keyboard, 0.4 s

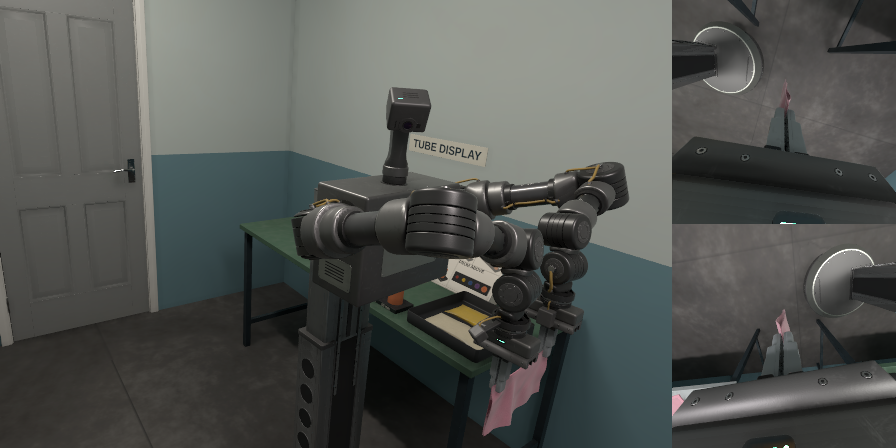R 363 553 785, 0 100 0, -67 0 74, 3. L 518 554 925, 0 100 0, 67 0 -74, 2. Base. Camera 1636, 2 30 95, 100 -7 0

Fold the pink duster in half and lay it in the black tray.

L> w1 x2 B 0 0 8.8
